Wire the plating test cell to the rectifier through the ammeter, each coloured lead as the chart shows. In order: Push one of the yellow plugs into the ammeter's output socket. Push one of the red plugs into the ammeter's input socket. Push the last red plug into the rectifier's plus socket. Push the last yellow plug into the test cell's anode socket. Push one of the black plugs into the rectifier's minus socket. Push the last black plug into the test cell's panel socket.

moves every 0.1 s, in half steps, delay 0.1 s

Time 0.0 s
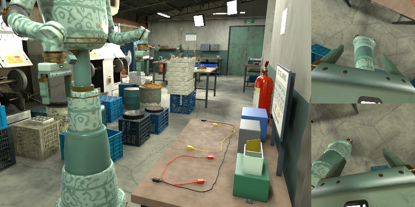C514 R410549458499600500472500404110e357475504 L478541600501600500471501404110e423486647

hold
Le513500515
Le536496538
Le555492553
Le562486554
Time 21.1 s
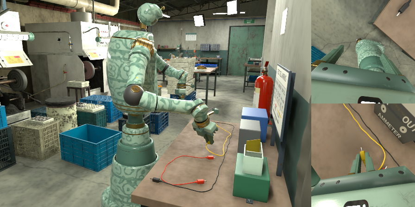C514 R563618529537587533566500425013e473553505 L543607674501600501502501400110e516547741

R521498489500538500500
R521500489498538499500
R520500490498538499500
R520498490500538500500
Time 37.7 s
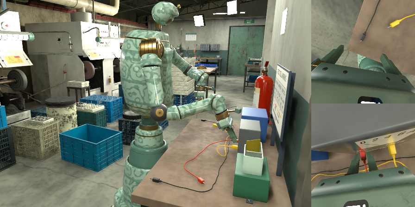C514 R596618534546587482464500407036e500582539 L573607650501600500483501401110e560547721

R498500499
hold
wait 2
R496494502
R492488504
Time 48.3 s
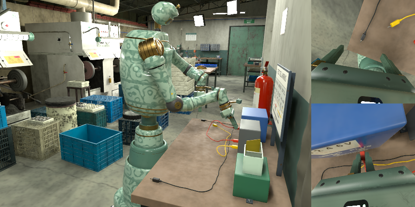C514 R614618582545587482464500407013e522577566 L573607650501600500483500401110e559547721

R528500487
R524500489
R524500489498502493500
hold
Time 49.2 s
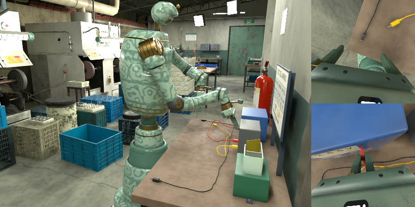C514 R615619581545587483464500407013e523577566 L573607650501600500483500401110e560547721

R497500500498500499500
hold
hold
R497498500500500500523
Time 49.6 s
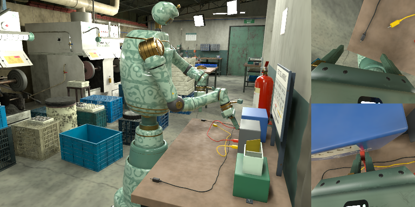C514 R615619581546587482464500407013e523577565 L573607650501600500483501401110e560547721

hold
hold
R498500499
hold
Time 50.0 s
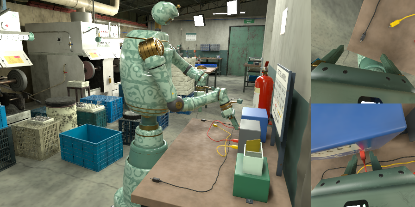C514 R615618581546587482464500407036e523577565 L573607650501600500483501401110e560547721

hold
hold
R496492502 L498496509
R492486504 L500494520
R487478507500498500500 L499490537
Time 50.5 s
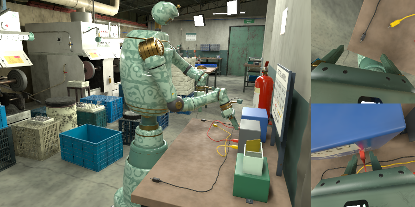C514 R614618581546587482464500407036e522577565 L573607650501600500483501401110e559547721

R483472509500494500500 L498486552
R483474512500488500500 L497482559
R485480516500480500500 L497484556
R488488519500472503500 L497488543
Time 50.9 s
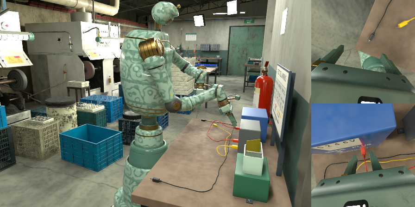C514 R611614583547587484467500406036e519578566 L573605659501600500483500401110e554542730

R491496521500466503500 L497492526
R493502522500462503500 L499496512
R491502524500462503500e503500470
R491502524500462503500
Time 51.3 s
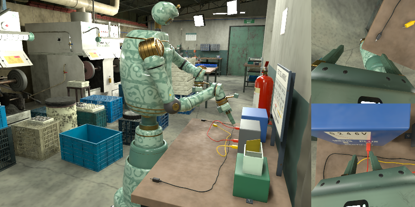C514 R609612588548588496492500400036e518579562 L572602667501600500483500401110e551537736

R491502524500462503500 L500500500
R491502524500462503500
R490502523500462503500
R490502523500462503500
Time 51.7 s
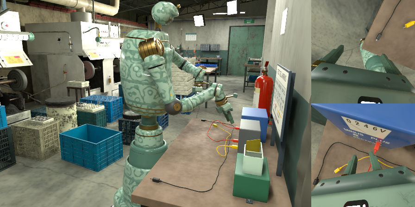C514 R607612593545589510521500402036e519579557 L572603667501600500483501401110e551537736

R490502523499462502500
R490502523499462502500
R490502523500462503500
R490502523499462504500
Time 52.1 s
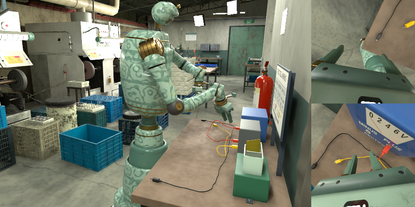C514 R605613598539589521548500412036e522578553 L572603667501600500483501401110e551537736

R490502523498462503500
R488502521499462502500
R490500520499462502500
R488502521499462502500
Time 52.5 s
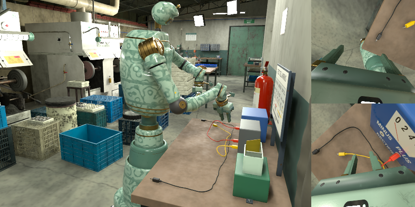C514 R604613602531590529568500427036e525576551 L572603667501600500483501401110e551537736

R488502521499462502500
R488502521499462502500
R490500520497462500500
R488502519497464500500
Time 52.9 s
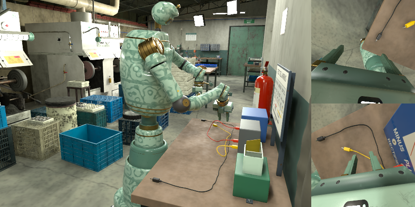C514 R601614608519591536588500452036e529574550 L572603667501600500483501401110e551537736

R488500519497462500500
R487502520497462500500
R490502520497462500500
R488502519499462502500
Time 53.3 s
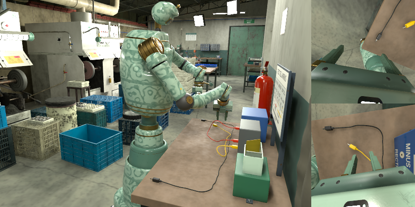C514 R599614612509592538598500479036e534571552 L572603667501600500483501401110e551537736

R488500519497462500500
R488502519497462500500
R489502517497462500500
R489502517497462500500
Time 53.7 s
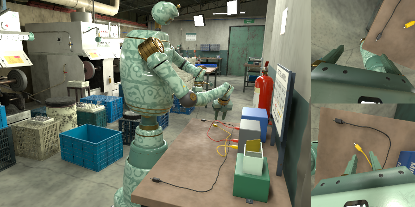C514 R596615616497593538600500508036e538568555 L572603667501600500483501401110e551537736

R489502517498464499500
R489500517498464499500
R490500515497464498500
R490500515498466499500
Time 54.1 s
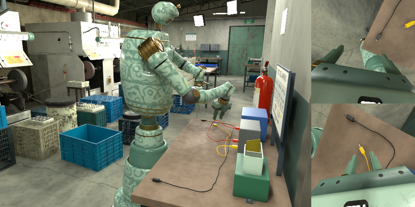C514 R594616620487593534594500535036e542564560 L572603667501600500483501401110e551537736

R492502514497470500500
R494500511498480499500
R496500505498488499500
hold
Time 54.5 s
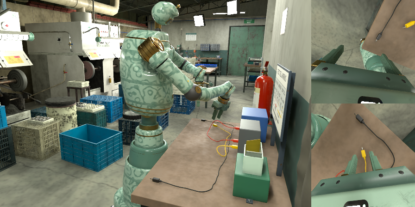C514 R593616623481594529584500554036e545561564 L572603667501600500483501401110e551537736

R498500499500498500500
hold
R500498500
hold
hold
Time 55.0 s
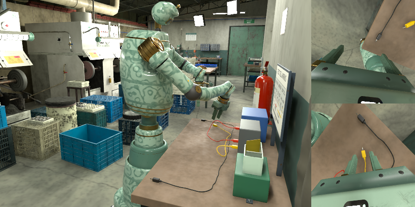C514 R592616623480594528582500557036e545561565 L572603667501600500483501401110e551537736

hold
R497508500500502500500
R497518500
R497532500500504500500
R499540502
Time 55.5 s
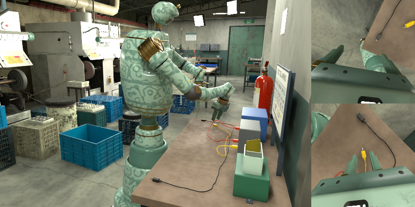C514 R592618623480594528583500556036e545561565 L572603667501600500483501401110e551537736

R499542502498504499500
R500536500
R500524500500500500500
R498514499
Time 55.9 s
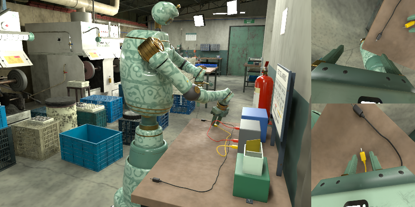C514 R592627623481594528584501554036e544562567 L572603667501600500483501401110e551537736

R500506500
hold
R500500500500500500464
hold
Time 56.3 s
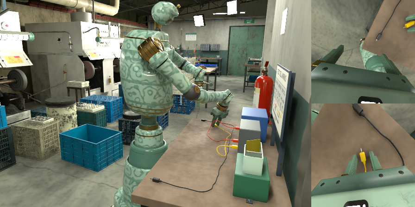C514 R592629623481594528584501554036e544562568 L572602667501600500483501401110e551537736

hold
R498500499
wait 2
R498494499500502500500 L500500500500504500500
R497484500500504500500 L501498498500510497496
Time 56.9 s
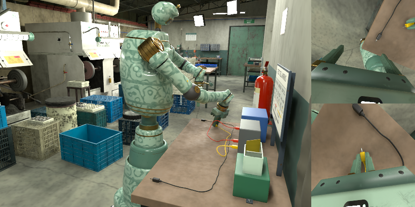C514 R592629623481594529584501554013e544562568 L572603667501600500483501401110e551537736

R490470503500508500500 L501498496500518497500
R479462504500514500500 L502498494498524496460
R458464505500524500500 L505498494498530496460
R436472503499530502500 L505498494499536494460
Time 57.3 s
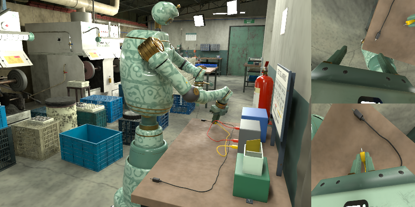C514 R590623624483594530587500549013e542564564 L573602667503600500471500404077e551538735

R420486495499534502500 L503498492498538493470
R414498483502536501500e421550451 L502498491497538495500
R420504460502538501500 L503496492497538495500
R431504439499538502500 L505496491497538495500
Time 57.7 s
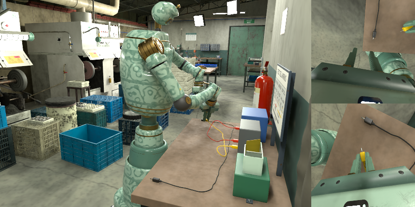C514 R575619622491594532597500526013e528574554 L574602665506600497446501416036e550538736

R442504419499538502500 L505498491495538496500
R449504406500538500500 L503498492495538496500
R457502400500536500500e416502419 L503498492495536496500
R461500398499536502500e418494423 L503498492495536496500
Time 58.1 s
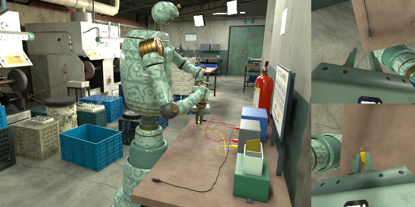C514 R563620609500594533600500501013e511579538 L575602663507599493427500432036e550537736

R467498396499538502500e422484424 L503498492495538496500
R473498395500538500500e425474424 L503496492495538496500
R476498392500538500500e427464425 L503496492494538498500
R476496392500536500500e429456429 L502498491494536498500
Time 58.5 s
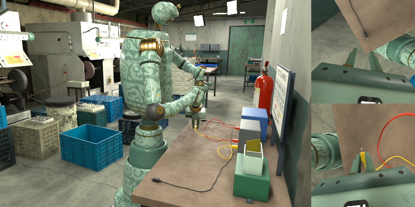C514 R554619584510594532595500470013e493576521 L576601662507599486409500458036e549537737

R476496392500536500500e431450433 L502498491494536498500
R476496392500538500500e433442437 L502498491494538498500
R480494390499538502500e439436442 L503498492496538499500
R482494390497538500500e444432448 L502496491496538499500
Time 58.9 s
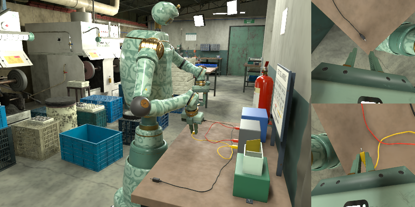C514 R549619564517594529585500448013e478565507 L576601660504598482402500481036e549536737

R487494390498536499500e452432455 L502498491493538499500
R490492390498538499500e458432459 L501498493493538499500
R495492389500538500500e466436466 L501496493494536501500
R498490389500538500500e473442473 L501496493494536501500
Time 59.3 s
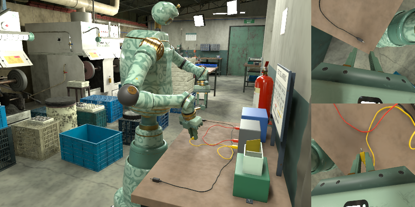C514 R545617537526594521565500424013e467550496 L576601658497597477401500514036e550536737

R499490388500538500500e475450480 L502498494494538501500
R499490388497538500500e477462490 L502498494496538502500
R499490388497536500500e480474497 L501498493495538503500
R498490386500538500500 L501498493495538503500
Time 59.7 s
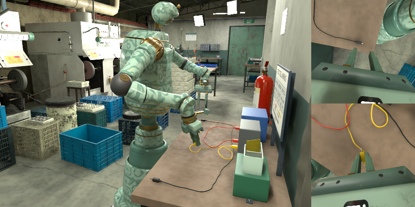C514 R545615513531594514541500409013e461539492 L577600657489596475409500541036e552537735

R496492388500538500500 L499498494495538503500
R498490386497538500500 L499496494495538503500
R499490388497536500500 L501498496496538502500
R498492389498536499500 L501498496496536502500
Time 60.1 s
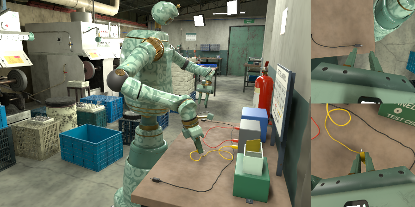C514 R544613489533594504514500401013e458535491 L577600655479595476424500565036e555538732

R503494393498538499500 L499498494496536505500
R509498401499538502500 L499498494496536505500
R525510416499536502500e548506484 L502496497498534503500
R539520431498534499500 L501498498499528504500
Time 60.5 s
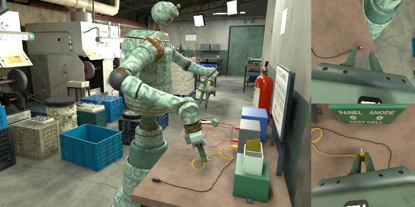C514 R545611465533594495486500401013e462534489 L577599654470593480445500583036e559539728

R545524452498528499500 L500498500499520504500
R542522472498520499500 L498498499499512502500
R531516486500512500500 L498500499500506500500
R517508495499506502500 L500500500
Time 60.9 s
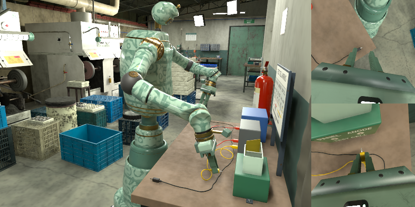C514 R552616454532594488467499406013e474539488 L577599654465593484459500591036e561539725

R507502501
hold
hold
hold
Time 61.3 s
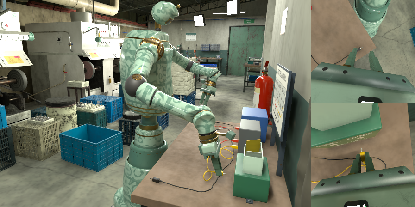C514 R555617453530594486463498407013e477541488 L577599654465593485460500592036e562539725

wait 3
R504500498501500498500
R509502495
R516502490501498498500
R520504488
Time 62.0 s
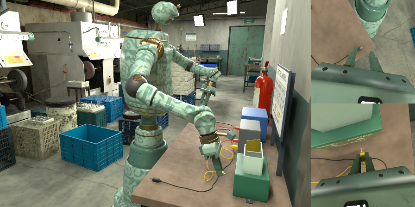C514 R556618453531594487463499407013e477541488 L577599654465593485460500592036e562539725

R519502489
R516500492
R516498492
R519500492
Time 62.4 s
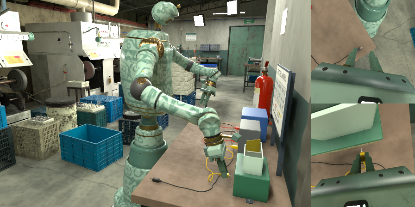C514 R560618450532594488464500407013e482544489 L577599654465593485460500592036e562539725

R522500492500500497500
R526498493
R525498491
R527498491
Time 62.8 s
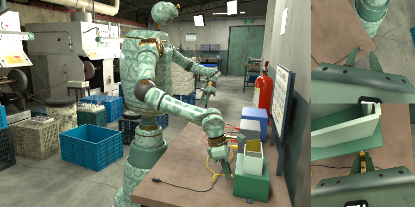C514 R563618449531594488464500407013e486546490 L577599654466593485460500592036e562539725

R527498491498500493500
hold
R522498492
hold
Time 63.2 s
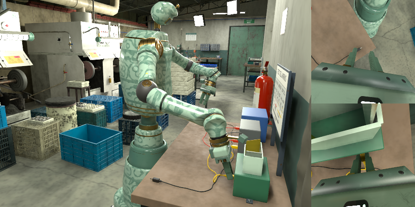C514 R564618449531594488465500406013e488547490 L577599654466593485460500592036e562539725

hold
R517498495
R510498497499502494500
R504498501
R500498503500500497500
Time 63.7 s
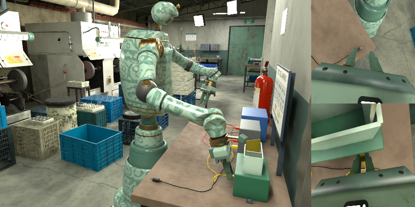C514 R564618449531594488464500407013e488546490 L577599654465593485460500592036e562539725

R500498503
hold
L499500502
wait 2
R499498504500500500523
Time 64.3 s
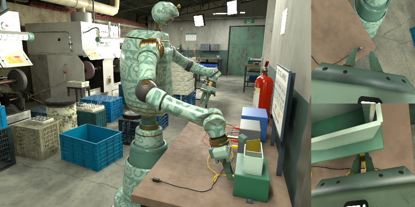C514 R564619449532594488464500407013e487546490 L577599654465593485460500592036e562539725

hold
hold
R498498499
hold
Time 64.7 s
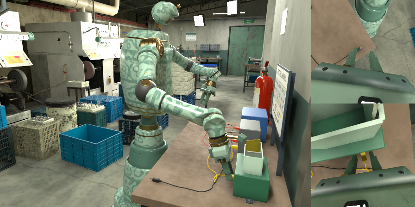C514 R564618449532594488464500407036e486546490 L577599654465593485460500592036e562539725

hold
hold
R496494502 L500502500499504502500
R492488504 L500506500499510502500
R483476505 L498510499499518502500
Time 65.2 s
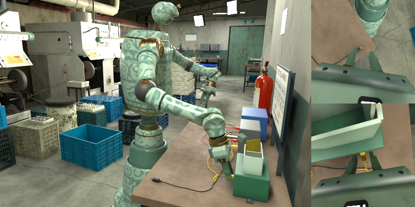C514 R564618449532594488464500407036e486546490 L577599654465592485461500592036e562540725

R474466507 L500516497498524503500
R459454511 L500520497499530504500
R448446518 L500522497499536504500
R446446524e436442491 L501524498499538504500
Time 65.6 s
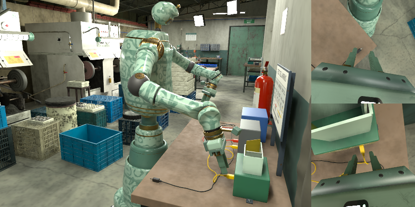C514 R558611451532594487464500407036e478537486 L577603653460591491477500597036e564542720

R451452523e437480509 L501524498501538506500
R460464515e449496513 L502524497501538506500
R471476508 L504524498499536504500
R485490503 L503524500501536506500
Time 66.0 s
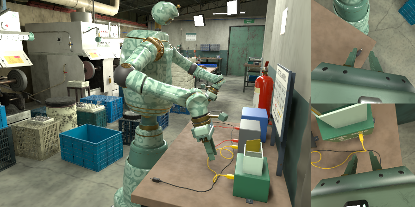C514 R548601455532594488464500407036e465530487 L578608653455589503506500600036e567545713

L501524498502538504500
L502520497502534504500
L503516500500528503500
L502512501500520503500
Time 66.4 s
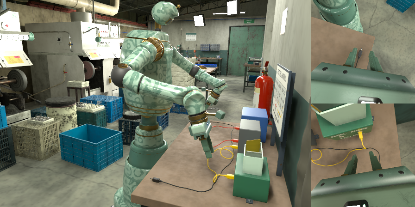C514 R547600456532594488464500407036e463530487 L578613652454587516533499595036e569548705

L500508500502512501500
L501504498500506500500
hold
hold
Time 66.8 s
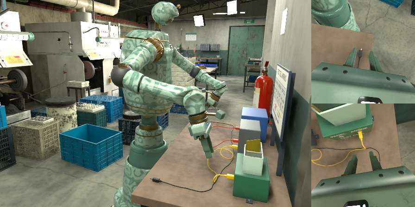C514 R547600456532594488464500407036e463530487 L579615652455587522543500590036e570549702

hold
hold
L500508500500498500500
L500518497
L501530496500496500500
